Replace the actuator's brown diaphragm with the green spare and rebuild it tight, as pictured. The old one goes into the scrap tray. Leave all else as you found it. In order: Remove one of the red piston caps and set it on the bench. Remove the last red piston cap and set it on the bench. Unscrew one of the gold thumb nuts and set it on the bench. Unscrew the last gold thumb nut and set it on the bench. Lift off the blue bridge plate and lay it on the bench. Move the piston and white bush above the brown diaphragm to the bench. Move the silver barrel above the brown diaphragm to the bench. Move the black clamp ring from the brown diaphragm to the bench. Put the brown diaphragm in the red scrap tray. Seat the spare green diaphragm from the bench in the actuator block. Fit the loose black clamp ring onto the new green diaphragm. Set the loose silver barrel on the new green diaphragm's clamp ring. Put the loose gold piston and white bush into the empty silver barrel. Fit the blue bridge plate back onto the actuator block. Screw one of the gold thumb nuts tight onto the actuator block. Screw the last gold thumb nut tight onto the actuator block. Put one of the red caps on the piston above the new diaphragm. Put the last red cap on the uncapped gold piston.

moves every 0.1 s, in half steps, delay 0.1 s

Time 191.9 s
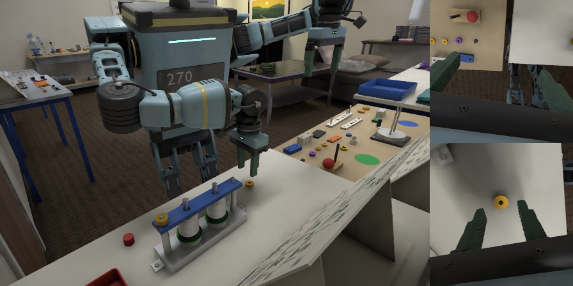C527 R519603403500600500440500580045e445542380 L580540443501600499414500449110e603501515

R501504504
hold
R500500500
R500502500
R501512497
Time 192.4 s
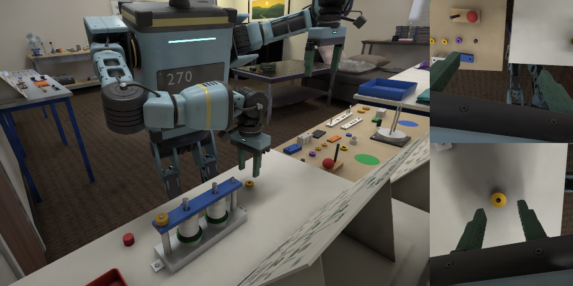C527 R520605404500600500433500574045e447543381 L580540442501600499414500449110e603501515

R501526497
R503540497
R503546497499500498500
R501538497
R499524498
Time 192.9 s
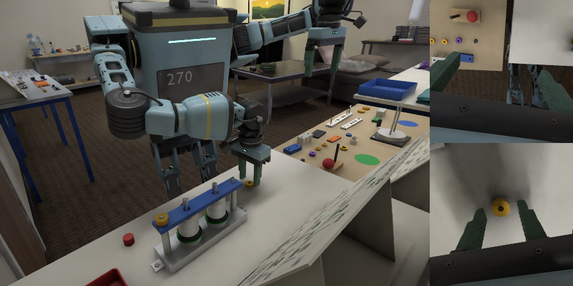C527 R521614403500600500433500574045e447547383 L580540442501600499414500449110e603501515

R502512499
hold
hold
R498500501500500500460
R498500501500500500460
